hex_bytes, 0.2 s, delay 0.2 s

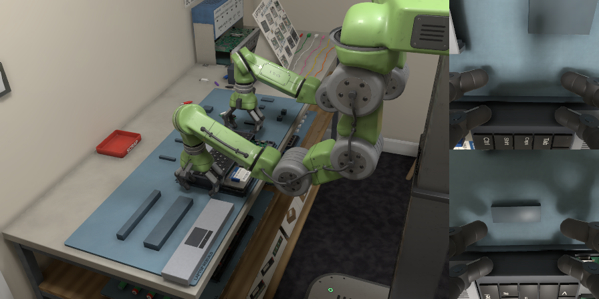R 12 847 1386, -6 99 -10, 91 1 -41, 61, tips 18 -38 139, 18 38 139, -18 39 138, -18 -37 137. L -121 846 1076, 3 99 11, -91 -2 40, 60, tips 18 38 138, 18 -38 139, -18 -38 138, -18 37 138. Base. Camera 1726, -3 55 83, 100 6 0

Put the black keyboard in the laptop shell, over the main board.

8518017A7800800800A8280086F7A48007957AE8007B67AC8008397B28518057AB800800800A488007977B780083E7D580082C7C58007977CB800800800
